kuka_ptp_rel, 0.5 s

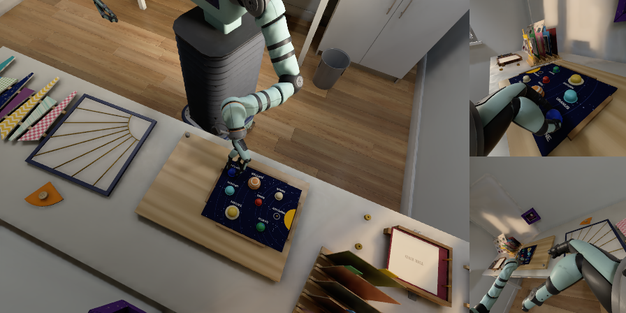R joints 49 57 -23 126 -97 60 -117, 394 -41 329, -45 86 -24, 88 38 -28, 81, tips 13 -10 103, 18 89 104, 3 90 105. L joints 3 44 5 110 30 -101 149, 452 526 51, 59 8 -80, 12 -99 0, 12, tips 13 -22 105, 13 -54 105, 6 -38 52. Torso joints 241. Base. Camera 708 705 807, -35 -25 -90, -69 72 7

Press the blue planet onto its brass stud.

R: PTP_REL {A1 0.29, A2 -0.20, A3 -0.28, A4 -0.33, A5 -0.11, A6 0.07, A7 -0.03}
L: PTP_REL {A1 -0.03, A2 -0.24, A3 -1.00, A4 -1.61, A5 -1.55, A6 2.13, A7 -0.06}
L: GRIP(0.0)
L: SET_thumb({thumb_x 4.4, thumb_y -25.4, thumb_z -18.3})
L: SET_index({index_x 6.8, index_y 23.4, index_z -21.1})
L: SET_middle({middle_x -1.0, middle_y 0.3, middle_z -0.3})
